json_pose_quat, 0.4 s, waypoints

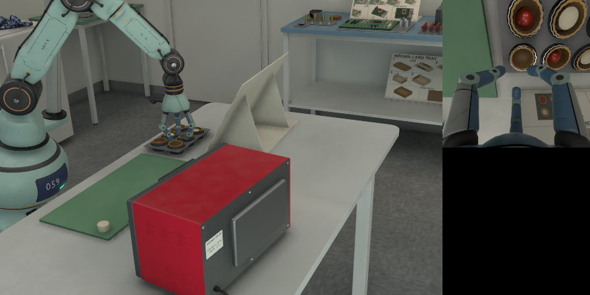R 376 250 820, 0 1 -100, 51 86 1, 44, tips 0 -30 147, 26 15 147, -26 15 147. Base. Camera 1295 -1247 1520, -42 82 -40, 90 43 -5
{"arm": {"position": [0.376, 0.250, 0.820], "rotation": [0.001, 0.266, 0.964, 0.005], "gripper": 0.044, "thumb": [0.000, -0.030, 0.147], "index": [0.026, 0.015, 0.147], "middle": [-0.026, 0.015, 0.147]}, "base": [0.000, 0.000, 0.000]}

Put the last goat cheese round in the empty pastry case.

{"arm": {"position": [0.395, 0.103, 0.820], "rotation": [0.002, 0.266, 0.964, 0.001]}}
